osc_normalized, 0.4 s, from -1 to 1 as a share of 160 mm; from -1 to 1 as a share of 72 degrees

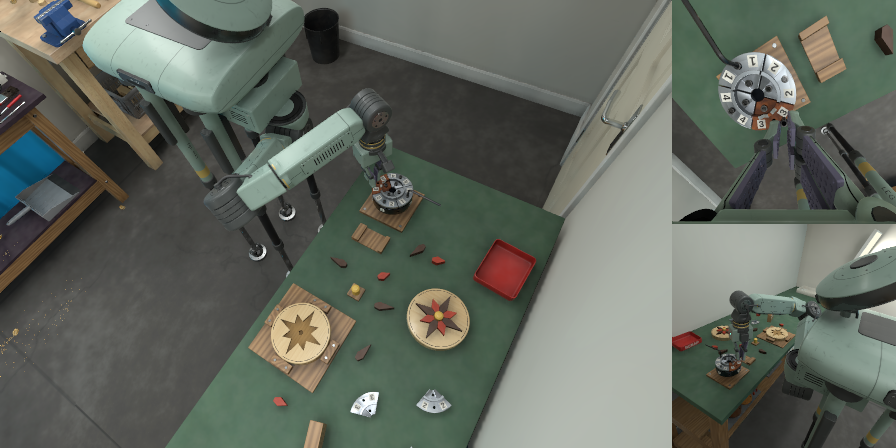R 509 -12 129, 0 0 -100, -52 -86 0, 8. Base. Camera 824 -537 996, -33 36 -87, 85 52 -11

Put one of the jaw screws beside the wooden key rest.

[0.049, -0.515, -0.041, 0.000, 0.000, 0.000, 0.87, 0.000, 0.000, 0.000]
